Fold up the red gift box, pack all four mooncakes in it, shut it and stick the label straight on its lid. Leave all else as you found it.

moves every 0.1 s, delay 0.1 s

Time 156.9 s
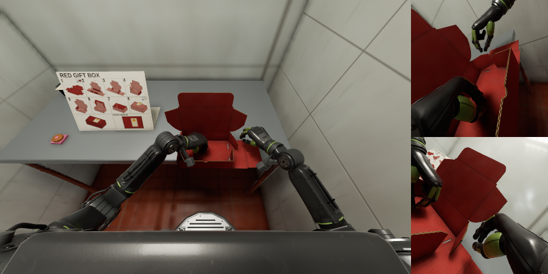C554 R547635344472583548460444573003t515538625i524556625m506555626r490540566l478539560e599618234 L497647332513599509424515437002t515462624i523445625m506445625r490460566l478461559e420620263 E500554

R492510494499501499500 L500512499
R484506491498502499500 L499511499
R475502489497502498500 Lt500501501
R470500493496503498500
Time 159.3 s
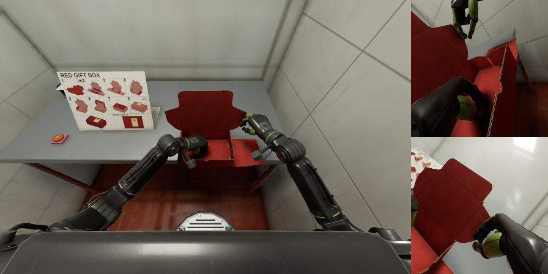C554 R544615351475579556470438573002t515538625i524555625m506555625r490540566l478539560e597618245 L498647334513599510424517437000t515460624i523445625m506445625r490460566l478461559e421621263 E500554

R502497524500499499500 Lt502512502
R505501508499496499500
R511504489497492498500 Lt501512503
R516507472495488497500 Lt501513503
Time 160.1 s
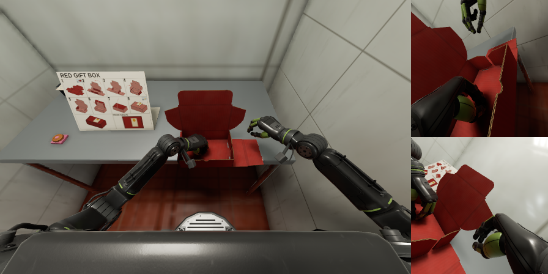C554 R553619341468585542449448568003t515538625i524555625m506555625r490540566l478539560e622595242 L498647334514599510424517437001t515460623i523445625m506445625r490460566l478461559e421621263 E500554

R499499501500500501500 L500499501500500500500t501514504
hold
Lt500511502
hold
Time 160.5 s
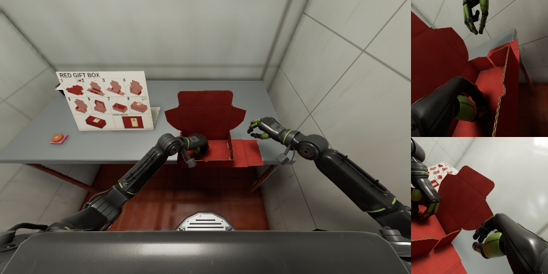C554 R552619341468585542449447568003t515538625i524555625m506555625r490540566l478539560e622595242 L498646334514598511424517437007t516467626i523445625m506445625r490460566l478461559e421620263 E500554

Lt499506501
Lt499504500
Lt499503500
Lt499502500
Lt499501500
Lt498501500
R500500499e465544488 Lt498500500
Re428577484 Lt498499500
Re435559491 Lt498498500
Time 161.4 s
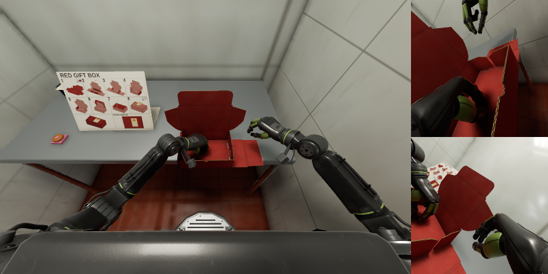C554 R552619341467585542450447568003t515538625i524555625m506556625r490540566l478539560e606612238 L498647334514599510424517437007t515466626i523445625m506445625r490460566l478461559e421621263 E500554

Re455532500 Lt499497499
Re460523503 Lt499497499
R499500500e458520505 L499502500
Re458518507 Lt499498499
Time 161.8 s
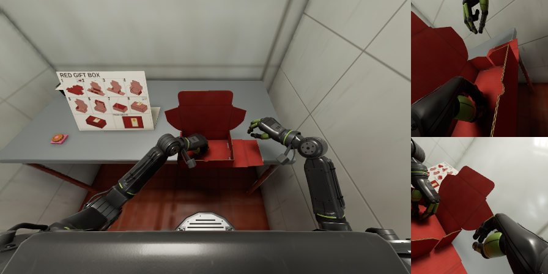C554 R552619341468585542450447568003t515538625i524555625m506556625r490540566l478539560e588623239 L498647334514599510424517437004t515463625i523445625m506445625r490460566l478461559e421621263 E500554

Re468512507 Lt499498499
R499499499
Lt499498500
hold
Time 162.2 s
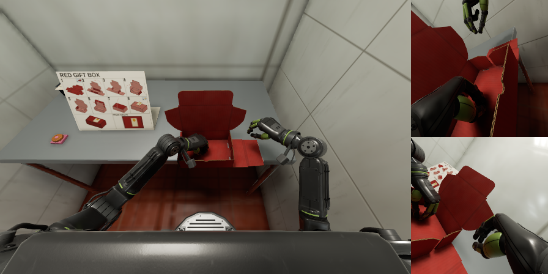C554 R552618341468585542449447568003t515538625i524555625m506556625r490540566l478539560e580626241 L498647334514599510424517437001t515461624i523445625m506445625r490460566l478461559e421621263 E500554

hold
R507502486498493499500t500498500i500502500m500502500 L499502499
R513505473497485497500t500487500i500514500m500514500 L499503499
R516508469498483497500t500479500i500520500m500517500e525491486 L500504499t500501500
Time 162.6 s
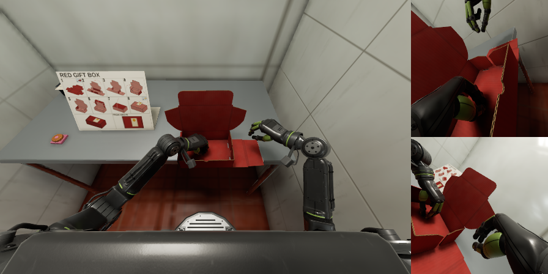C554 R555620335466587536441450563010t515534625i524559625m506560625r490540566l478539560e586624238 L498647334514598510424517437000t514460624i523445625m506445625r490460566l478461559e421621263 E500554

R514511468498483498500i500517500m500518500e519492486 L500505499
R511518467499482499500i500510500e514493482
R508524467500482501500e508495480
R507526469501486503500 Lt501502501
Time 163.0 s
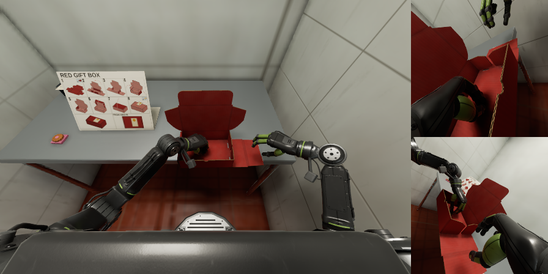C554 R560628320458587526426451546045t515517625i524577625m506577625r490540566l478539560e591622230 L498647334514598511424517437001t514460624i523445625m506445625r490460566l478461559e421621263 E500554

R507524473503491505500
R508521479505499508500 Lt502502501
R510519484507505511500
R511518486508508512500 Lt502503501
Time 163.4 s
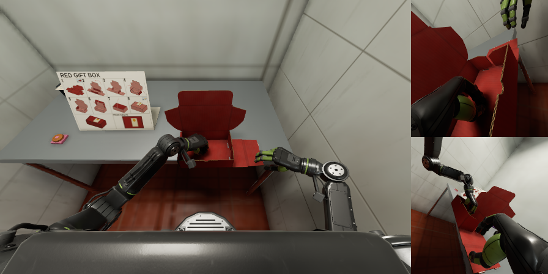C554 R563637311447579531431439539046t515516625i524577625m506578625r490540566l478539560e586623220 L498647334514598511424517437001t514460624i523445625m506445625r490460566l478461559e421621263 E500554

R511518488508509512500
R510518488508510512500 Lt502503501
R510517488507510512500e481502486 Lt502504501
R508514490506507510500e491499490
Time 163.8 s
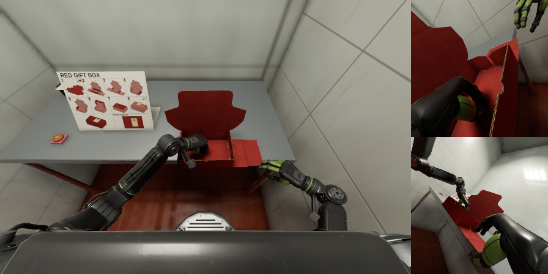C554 R568644306440563549450423539046t515516625i524577625m506578625r490540566l478539560e576624212 L498647334514598511424517437001t514460624i523445625m506445625r490460566l478461559e421621263 E500554

R505510494504505507500e496499494 Lt503504501
R502505497502503503500e498499497
Lt503504502
hold
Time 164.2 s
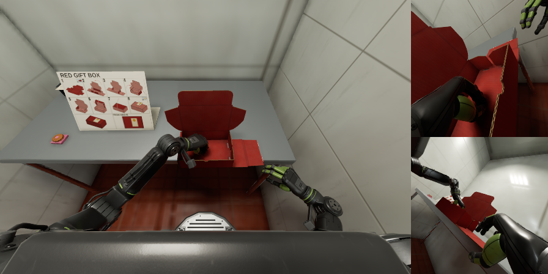C554 R569647304439557554457418538046t515516625i524577625m506578625r490540566l478539560e575624210 L498647334514598511424517437001t515461624i523445625m506445625r490460566l478461559e421621263 E500554

R500499501
Lt503505501
hold
R500500501
R500500502
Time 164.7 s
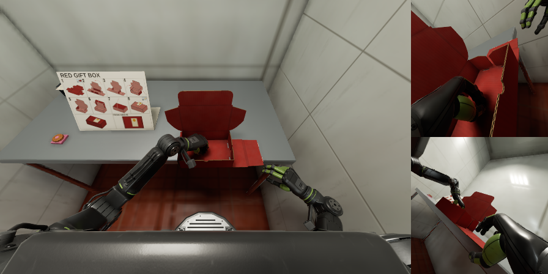C554 R569647304439557554457418538046t515516625i524577625m506578625r490540566l478539560e575624211 L498647334514598511424517437001t515461624i523445625m506445625r490460566l478461559e421621263 E500554

Lt503505502
hold
R500499501
Lt503506502
R500506500501502502500e499501500 L500506499
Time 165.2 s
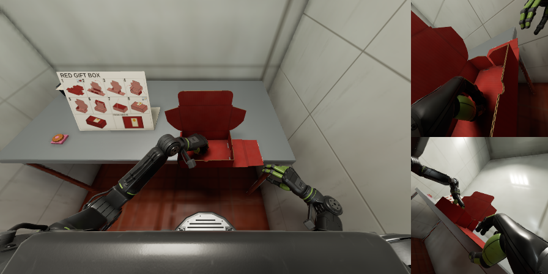C554 R569647305439558554457418538046t515516625i524577625m506578625r490540566l478539560e575624211 L498647334514598511424518437001t515461624i523445625m506445625r490460566l478461559e421621263 E500554

R501522500504507505500e495501499 L500507499
R501534500507512506500e493502500 L499509498
R502537501508514506500e489505507 L500510498t502506501
R500532505506512505500 L500511498
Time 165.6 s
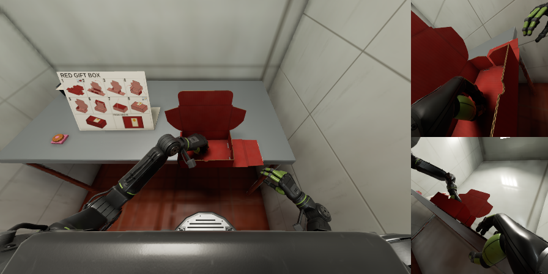C554 R570659305443547568470412536046t515516625i524577625m506578625r490540566l478539560e572625212 L498647335514598511424518437001t515461624i523445625m506445625r490460566l478461559e421621263 E500554

R496519514504509503500
R493508521501506502500 L500511499
R492500523500504500500
R492491520499502499500e497501502 Lt502507502
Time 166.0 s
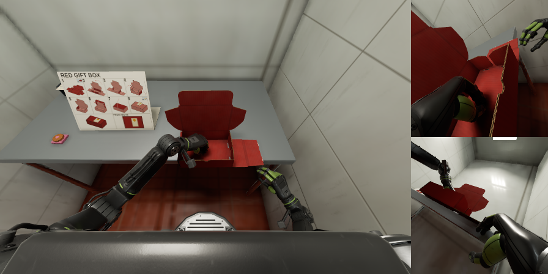C554 R568664313449542575476409535046t515516625i524577625m506578625r490540566l478539560e567628219 L498647335514598511424518437001t515461624i523445625m506445625r490460566l478461559e421621263 E500554

R495479515498500498500e509497489
R496471510496497497500e519493482
R496467508494495496500e523491484
R493465509493492495500e526490489
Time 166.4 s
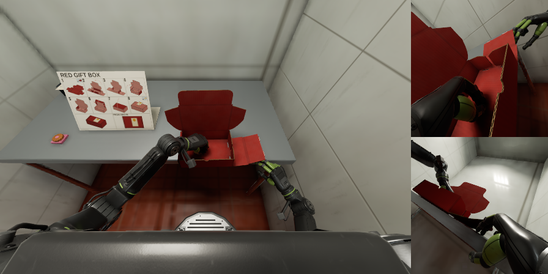C554 R566653318449549571471413539046t515516625i524577625m506577625r490540566l478539560e573625214 L498647335514598511424518437000t515460623i523445625m506445625r490460566l478461559e421621264 E500554

R489465510492490494500m500501500
R486467512491489492500 Lt503510503
R483469515491489492500 L499510497
R481472516492488492500m500502500 Lt504513504
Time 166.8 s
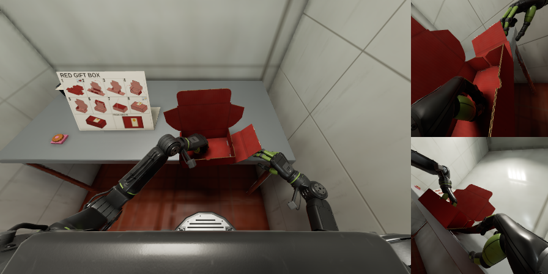C554 R560639322445563555455422544046t515516625i524577625m506578625r490540566l478539560e588620215 L498648335514598512424518437000t514457623i523445625m506445625r490460566l478461559e421621263 E500554

R480475514493487492500m500501500
R479479511494486493500 Lt505514504
R478482509495485494500i500502500m500499500 Lt505515504
R478484508496484494500
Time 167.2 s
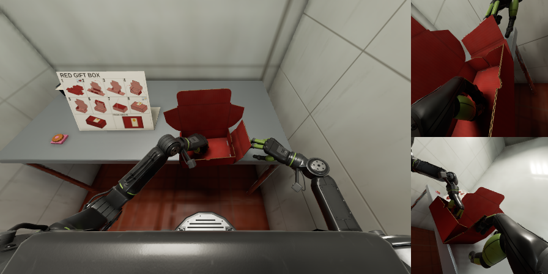C554 R550630326442573536438432539046t515516625i523576625m506578625r490540566l478539560e601616228 L498647335514598512424518437000t514458623i523445625m506445625r490460566l478461559e421621263 E500554

R478485507497483494500 Lt505516504
R478488507497484494500i501503500 Lt505517504
R480491507497484494500
R482494506498484493500 Lt505518504
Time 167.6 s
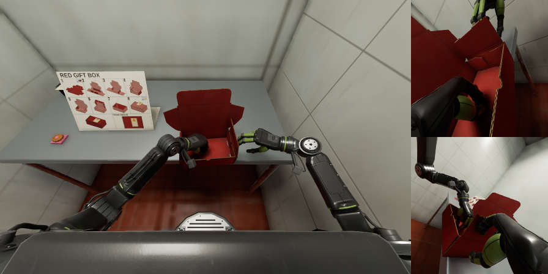C554 R541625328443580518424440524046t515516625i524577625m506578625r490540566l478539560e605612246 L498647335514598512424518437000t515458623i523445625m506445625r490460566l478461559e421621263 E500554

R484497506499484493500
R484500505498485493500 Lt505518504
R483504505499486491500i500505501 Lt505519504
R481509504499488490500i500506501 Lt506519504
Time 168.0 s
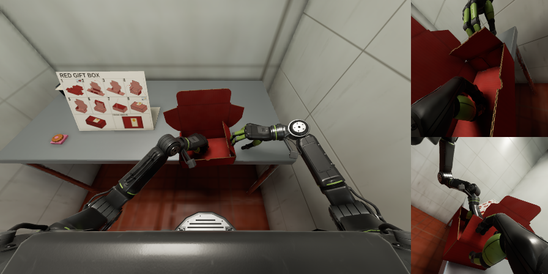C554 R535626330451587503413451506045t515516625i524575625m506578625r490540566l478539560e602609261 L498647335514598512424518437000t515459623i523445625m506445625r490460566l478461559e421621263 E500554

R482513502499492491500i500507501
R487513500500496494500 Lt506520504
R494505500501498501500
R499499500501499505500i500499500
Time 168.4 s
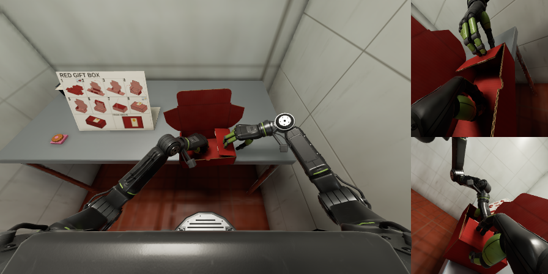C554 R531630331457590499410457499047t515516625i524581626m506576625r490540566l478539560e599609267 L498647335514598512425519437000t516459624i523445625m506445625r490460566l478461559e421621263 E500554

R499499499500500503500i500497500m500502501 Lt505521504
R498501499500500497500
R497505499500500490500i500498500m500503501
R496508499500500485500 Lt505521503
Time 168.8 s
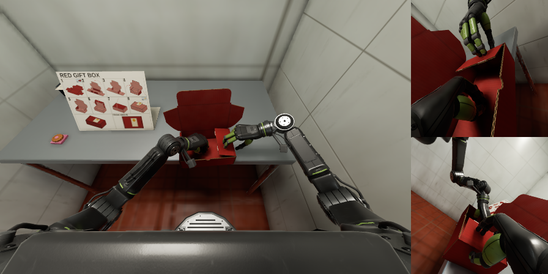C554 R531631331461592499408461498046t515516625i524579626m506577625r490540566l478539560e599609268 L498647335514598512425519437000t515459624i523445625m506445625r490460566l478461559e421621263 E500554

R495509499500500483500
R495509499500500482500m500502501 Lt505522504
R496510499500500482500
R496509499501500484500
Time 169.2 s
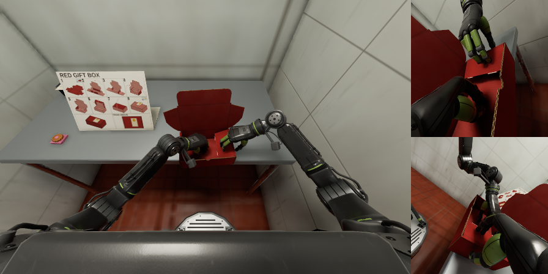C554 R530636331486599499401486498047t515516625i524578626m506579625r490540566l478539560e599606273 L498647335515598512425519437000t516460623i523445625m506445625r490460566l478461559e421621263 E500554

R497507499501500487500
R498505499500500491500m500499500 Lt504522504
Rm500498500
Ri500499499
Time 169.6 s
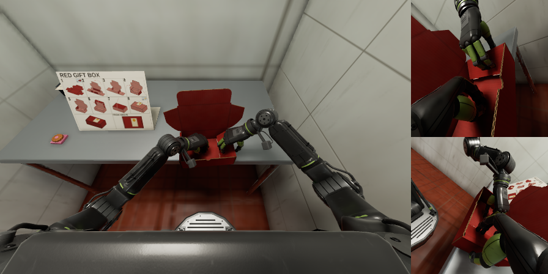C554 R530638330499600500400499498048t515516625i524578626m506580626r490540566l478539560e597605276 L498647335515598512425519437000t516460623i523445625m506445625r490460566l478461559e421621263 E500554

R501500500500500499500m500498500
Rm500497500
hold
R501500500t500505500i500496501m500499500
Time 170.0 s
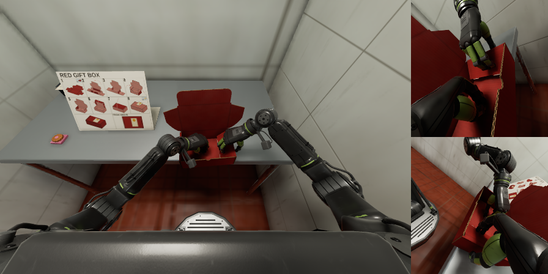C554 R530638331500600500400500498047t515516625i524577625m507580626r490540566l478539560e597604276 L498647335515598512425519437000t516460623i523445625m506445625r490460566l478461559e421621263 E500554

R502500502500498500500
R504500505500497499500t500505499i499500500 Lt504523504
R504501506500497499500t500505499i499500499
R504500507500497499500
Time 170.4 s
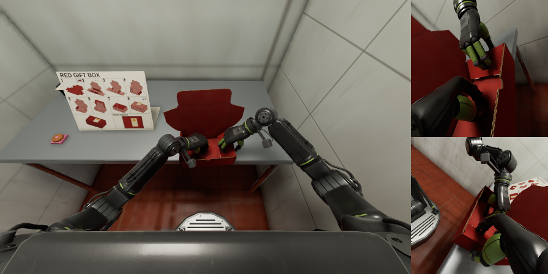C554 R531638332501600499400501494042t516522624i524578625m507580626r490540566l478539560e597604278 L498647335515598512425519437000t516460624i523445625m506445625r490460566l478461559e421621263 E500554

R504500507501497499500i500499500
R503500506501497499500t499502500i500499500
R503500504i500499500
R503499503t500502500i500499500 Lt503522504
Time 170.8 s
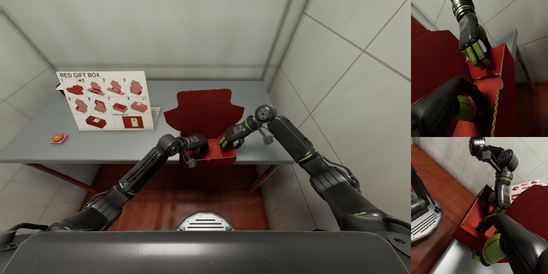C554 R532639335502600500401502490040t515525624i524580625m507581626r490540566l478539560e596603280 L498647335515598512425519437001t516461624i523445625m506445625r490460566l478461559e421621263 E500554

R503499503500500499500t500499500m499497499
Rt501504499i499495499m499495498r500500498l500500498
R502500502
Rm500495499r500500497l501500498 Lt502521503
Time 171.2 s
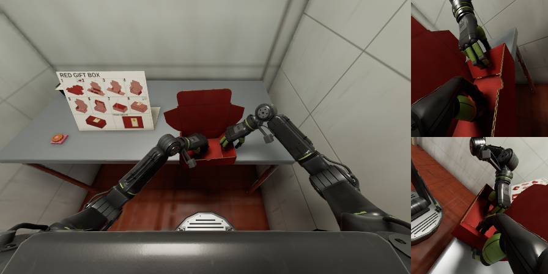C554 R533639335502600499401502490036t515528623i524579625m506580625r490540565l478539559e596602280 L498647335515598512425519437001t516461624i523445625m506445625r490460566l478461559e421621263 E500554

R503498502501500503500t500501500i499496500l501500498
R504497502500500506500
R504497501500501509500t500501500
R504497500500501509500 Lt501521504
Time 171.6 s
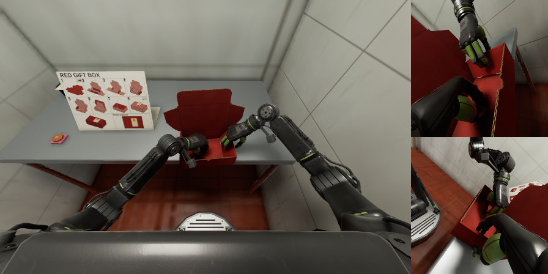C554 R534638336494600499401494490034t516529623i524579625m507579625r490540563l479539557e597603278 L498647335515598512425519437002t516462624i523445625m506445625r490460566l478461559e421621263 E500554

R503497500499500508500i500496500m500496500 Lt501520504
R502498500499500505500t500501500
R501499500500500502500 Lt501520504
R501499500t500501500i500495500m500495499 Lt500519503
